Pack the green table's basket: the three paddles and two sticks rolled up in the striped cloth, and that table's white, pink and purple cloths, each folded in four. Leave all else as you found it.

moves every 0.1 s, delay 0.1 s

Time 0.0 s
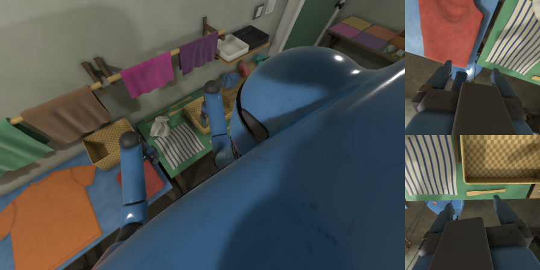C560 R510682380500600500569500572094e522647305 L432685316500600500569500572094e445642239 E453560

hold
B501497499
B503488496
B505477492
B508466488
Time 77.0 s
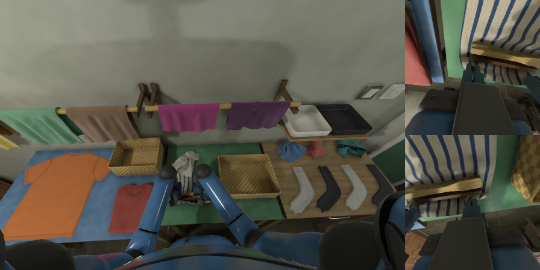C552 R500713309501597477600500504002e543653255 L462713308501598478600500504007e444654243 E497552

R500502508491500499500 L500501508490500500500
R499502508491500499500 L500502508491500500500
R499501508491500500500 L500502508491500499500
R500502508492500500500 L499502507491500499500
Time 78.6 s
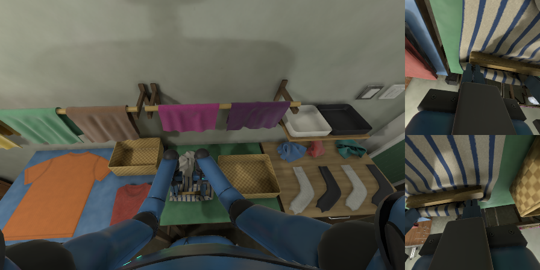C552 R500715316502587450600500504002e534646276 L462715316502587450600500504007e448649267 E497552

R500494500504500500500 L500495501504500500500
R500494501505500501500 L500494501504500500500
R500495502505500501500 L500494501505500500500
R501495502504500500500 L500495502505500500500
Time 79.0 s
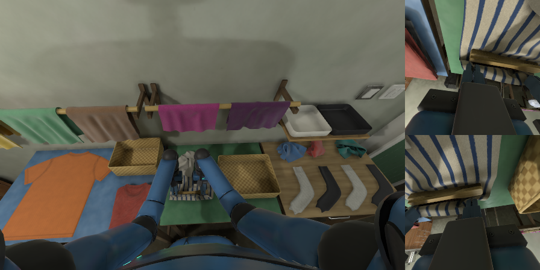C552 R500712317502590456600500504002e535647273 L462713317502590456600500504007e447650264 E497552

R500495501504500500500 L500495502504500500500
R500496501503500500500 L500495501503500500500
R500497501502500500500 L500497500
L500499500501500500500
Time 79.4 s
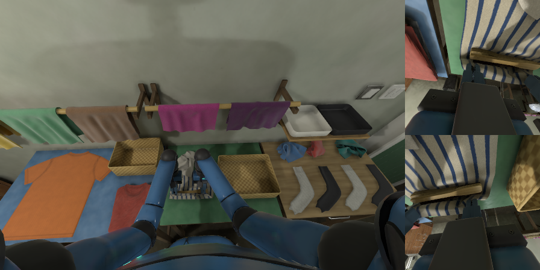C552 R500710318501592461600500504002e536648270 L462710317502592462600499504007e447651261 E497552

hold
hold
hold
L500499500
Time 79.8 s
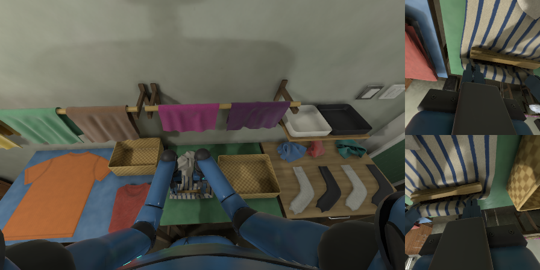C552 R500710318501592462600500504002e536648270 L462710317502593463600499504007e447651261 E497552

hold
hold
hold
hold
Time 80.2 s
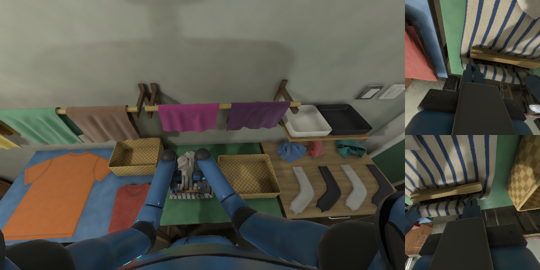C552 R500710318501592462600500504002e536648270 L462710317502593463600499504007e447651261 E497552

R500501502499501500500 L500501503498500500500
R500502504498501500500 L500502505497500500500
R500503507496500500500 L499503507496500500500
R499504508495500500500 L499504508495501500500
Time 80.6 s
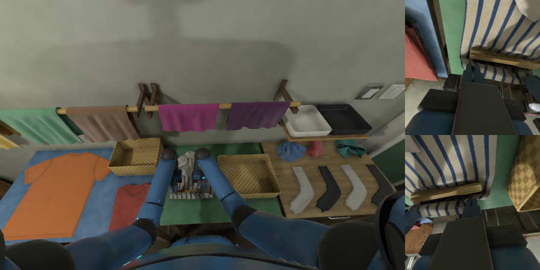C552 R500711319501592460600500503002e536648272 L462710319502592460600500504007e447650263 E497552

R499504508496500500500 L500504508495501500500
R499504507496500500500 L500504507496500500500
R500504506496500500500 L499503506497500500500
R500503506497500500500 L499503505497500500500
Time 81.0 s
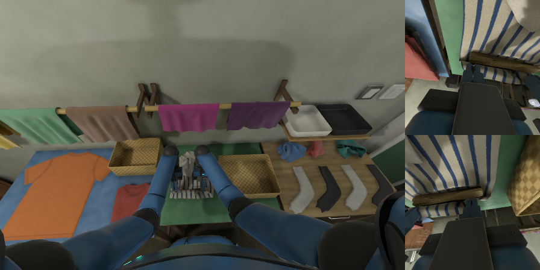C552 R499713322501589454600500503002e533644279 L461712322502589454600500503007e448648271 E497552

R500503506498500500500 L500503505497500500500
R500503506497500500500 L500503506497500500500
R500504505497500500500 L500504506497500500500
R499504505498500500500 L500505506498500500500
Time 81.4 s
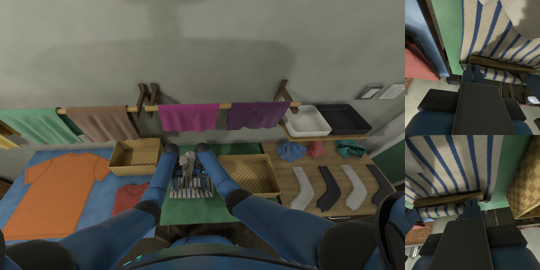C552 R500714325501586449600500503002e531641285 L461714324501586449600500503007e449645277 E497552

R499506505498500500500 L500506505498500500500
R500507505498500500500 L500506505497500500500
R500507505498500500500 L500506505
R500506504498500500500 L500506504499500500500
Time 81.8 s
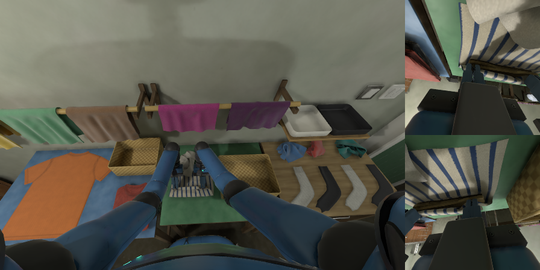C552 R499717327501584446600500503002e529636292 L461717327502584445600500503007e450641284 E497552

R500503502
L500501500
hold
hold
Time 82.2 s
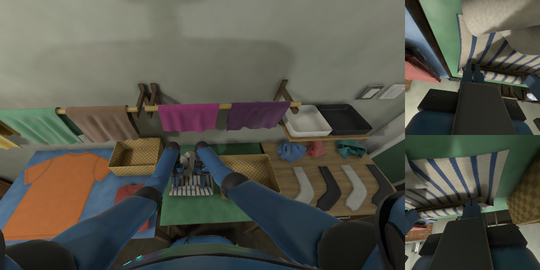C552 R499719328501583444600501503002e527633296 L461718328502583444600500503007e450640287 E497552

hold
hold
hold
hold
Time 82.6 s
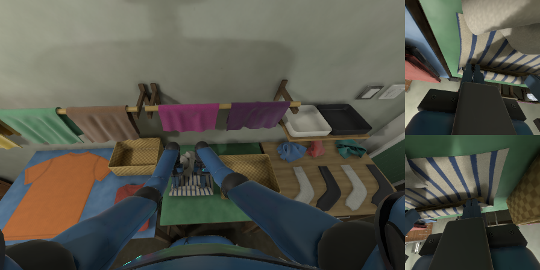C552 R499719328501583445600500503002e527633296 L461718328502583445600500503007e450640287 E497552

hold
hold
R499502501 L499502501
R499504503500500499500 L499505503499499500500
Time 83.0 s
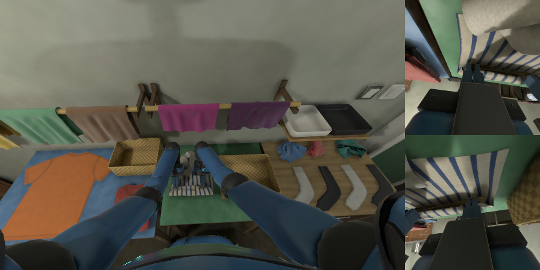C552 R499719328501583445600500503002e527633296 L461718328502583445600500503007e450640287 E497552

R500505504 L500505503
R500505504 L500505503
R500502502500499500500
hold
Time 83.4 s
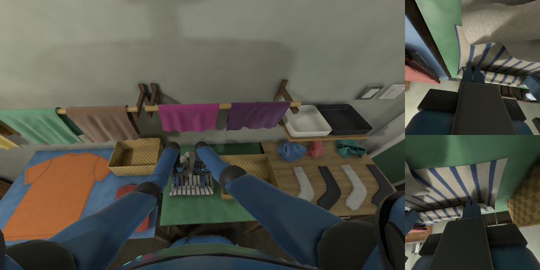C552 R499721329502583444600500503002e525627301 L461720329502583444600500504007e450637291 E497552

R500500499500500500500
hold
hold
hold
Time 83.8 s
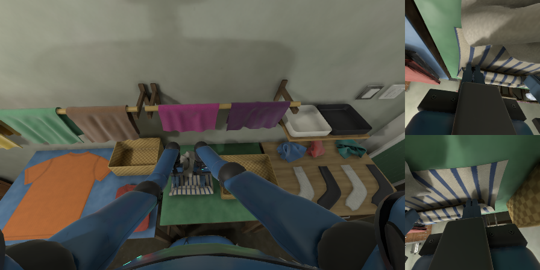C552 R499721330502583444600500504002e524626303 L461721329502583444600500504007e450637291 E497552

hold
hold
R501500500500500500510 L499500500
R502500500500500500511 L498500500500500500505
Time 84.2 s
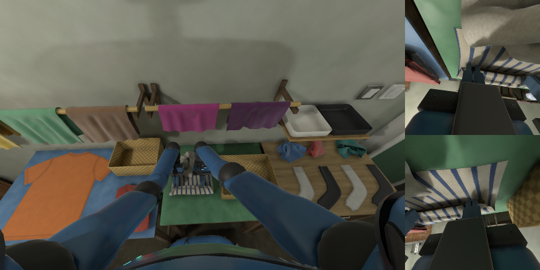C552 R499721330502583444600500504002e524626302 L461721329502583444600500504007e450637291 E497552

R503500500 L498500500
R503500500500500500519 L497500500500500500513
R503500500 L497500500
R503499500500500500505 L497500499500500500506
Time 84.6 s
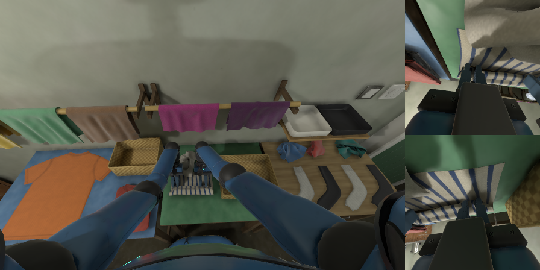C552 R500721330502583444600500503021e525627302 L460721329502583444600500504020e450637291 E497552

R503499500 L497500499
R503499501500500500504 L498500500501500500504
R503499505502500500500 L498498504502500500500
R502497510504500500500 L498496509504500500500
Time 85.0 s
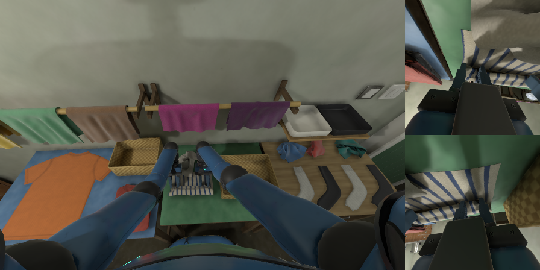C552 R502721330502583444600500503030e526628301 L459721329502583444600500504030e449637290 E497552

R502495513506500501500 L498495513507501500500
R501492516508500501503 L498494515509501501503
R502491515511500501500 L499491515510500501500
R503490514512500500500 L499490513512500500500
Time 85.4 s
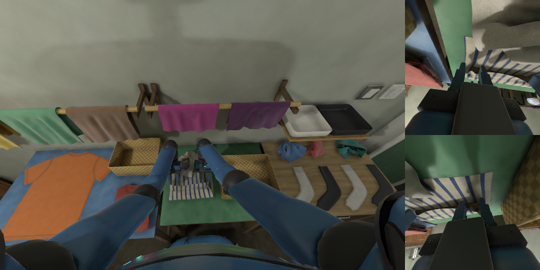C552 R503718336501588452600500503033e529632297 L458719334501588452600500503033e449639288 E497552

R503489512514500500500 L499489512514500500500
R503488513516500501500 L499488512516500501500
R503489512516500501500 L499489512516500501500
R503491514516500501500 L499491513516500501500
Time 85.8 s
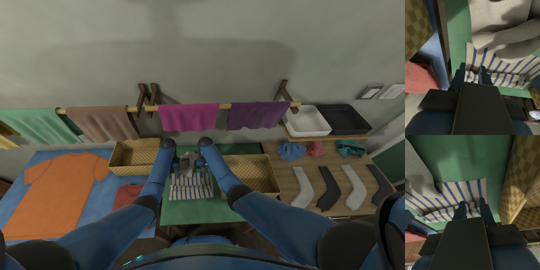C552 R504714342501596472600500503033e533641286 L458714341501596472600500503033e448644279 E497552

R503494517517500501500 L499493516517500501500
R502496518516500501500 L499495518516500501500
R502497517515500500500 L499497517514500501500
R502497514512500500500 L499498514512500500500
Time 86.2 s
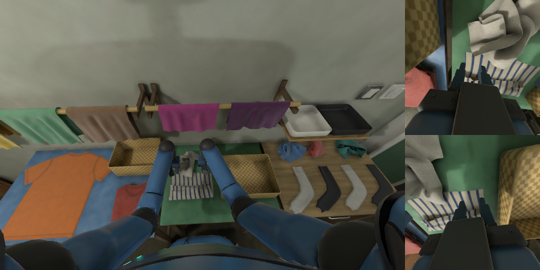C552 R505710349500600497600501503033e536646278 L457710348500600497600500503033e447648270 E497552

R501499508507500500500 L499499507508500500500
hold
L500500500
hold
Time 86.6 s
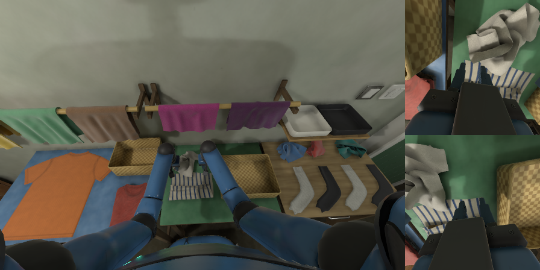C552 R506710353500600509600500503033e537647275 L457710351500600509600500503033e447649267 E497552

hold
hold
hold
hold
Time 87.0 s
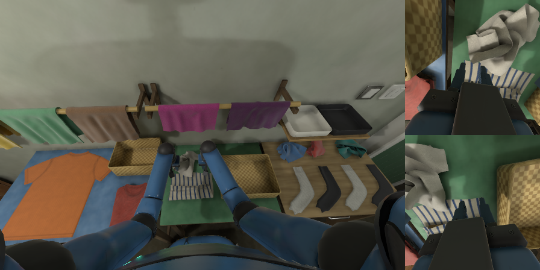C552 R506710353500600509600500503033e537647275 L457710351500600509600500503033e447649267 E497552

hold
R501504498 L500504499
R502509497500500500497 L500509499499500500496
R502512496 L500513498
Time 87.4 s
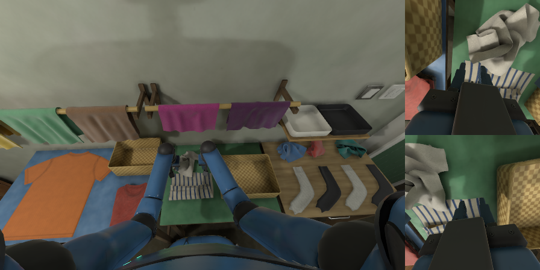C552 R506711353500600509600500503033e537647275 L457711351500600509600500503033e447649267 E497552

R502513495499500501500 L499513499499500500494
R503514495 L499514498
R503514496499500500500 L500513498
R503511497500500500497 L500511498500499500500
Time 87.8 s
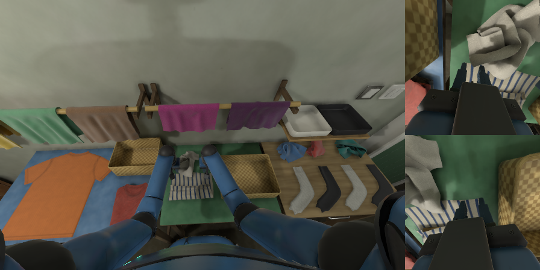C552 R507717351499600508600501503030e538647273 L457717351500600507600500503027e447649268 E497552

R502508497500500500500 L499509499
R501505498
hold
hold
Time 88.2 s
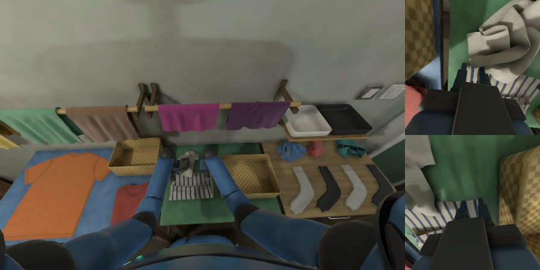C552 R508721350499600507600500503027e538648273 L456721350500600507600500504027e447649268 E497552

R500499500
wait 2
R500501500 L501501499499500500500
R500502500 L501502499
R500503500499500500500 L500503500
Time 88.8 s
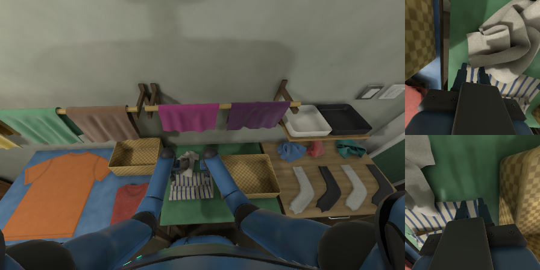C552 R508721350499600507600500503027e538648273 L457721350500600507600500504027e447649268 E497552

R500503500 L500503500
R500503500 L500503500499501500500
R500503500499499499500 L500503500
R500503500 L500503500
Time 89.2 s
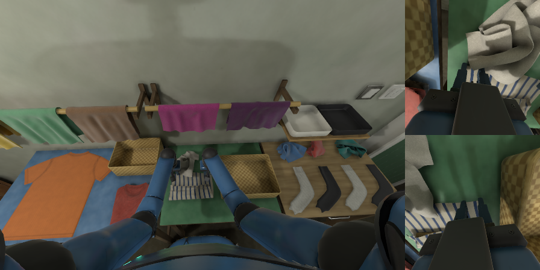C552 R508722350499600506600500503027e538647274 L457722350500600506600500503027e447648269 E497552

R500503500 L500504499
R501503499 L500503499499500500500
hold
R500500500
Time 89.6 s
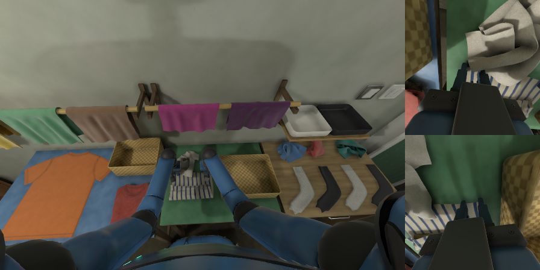C552 R508724350500600505600500504027e538647275 L457724350500600505600500503027e447648270 E497552

hold
hold
R500500500
R500501500 L500501500
R500501500 L500503500
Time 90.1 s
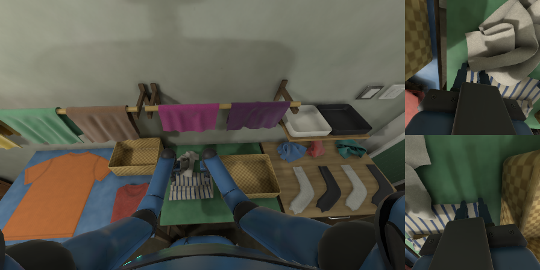C552 R508724350500600505600500504027e538647275 L457724350500600504600500503027e447648270 E497552

R500501500 L500503500
R500501500 L500503500500500500497
R500502500 L500504500
R500502500500500500494 L501503500500500500492
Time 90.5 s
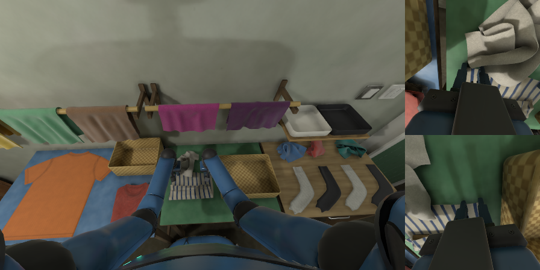C552 R508724350500600505600500504027e537647276 L457724350500600504600500503027e447648271 E497552

R499502500
R498502500499500500490 L502503500500500500490
R497502500 L502503500
R498502500500500500493 L502503500500500500495
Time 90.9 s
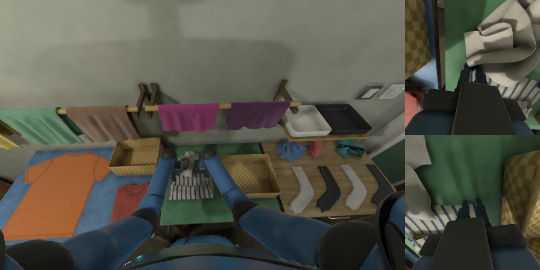C552 R507724351500600505600500504017e537646276 L457724350500600504600500503016e447648271 E497552

R498502499 L502503499
R498502499500500500497 L502503499500500500497
R498502500 L502503500
R498502500500500500497 L502503500500500500497
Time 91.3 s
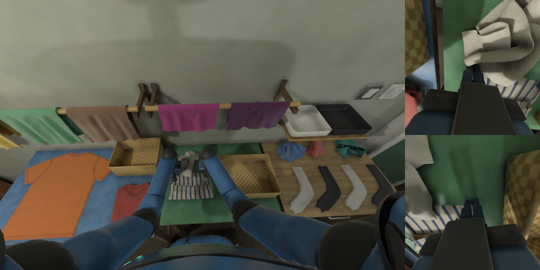C552 R506724350500600505600500504008e537646276 L458724350500600504600500503007e447648271 E497552

R497502500 L503503500
R497502500
R497502500 L503503499
hold
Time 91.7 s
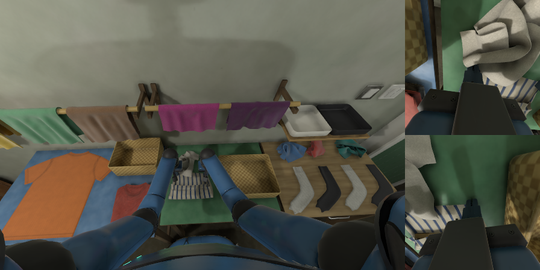C552 R505724351500600505600500504002e536646277 L459724351500600505600500503003e448648271 E497552

R499503499
hold
hold
R500502499 L500502500
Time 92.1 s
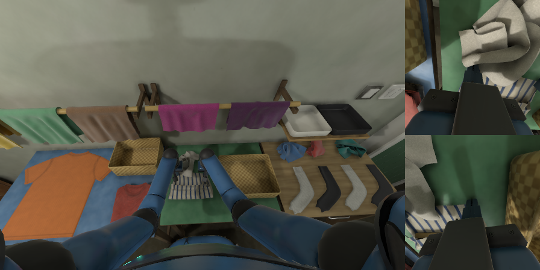C552 R505724351500600505600500504002e536646277 L459724350500600505600500503003e448648271 E497552

hold
hold
hold
hold
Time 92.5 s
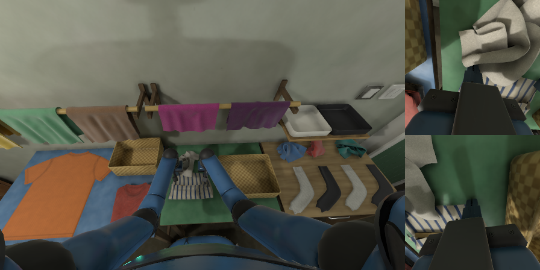C552 R505724350500600505600500504002e536646277 L459724350500600504600500503003e448648271 E497552

hold
hold
hold
R500500497501501500500 L500500497501500500500
